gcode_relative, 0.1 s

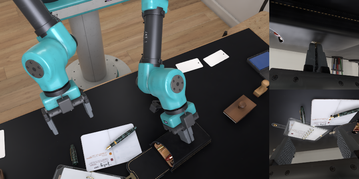R 756 -261 137, 40 4 -92, -7 100 1, 94. L 916 34 49, 60 10 -80, -17 98 0, 2. Camera 1158 -262 774, -53 26 -81, 44 90 0

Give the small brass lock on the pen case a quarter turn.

T2 G91 G1 X0.2 Y-3.3 Z-0.1 A0.2 B-0.7 C2.8 S0.4
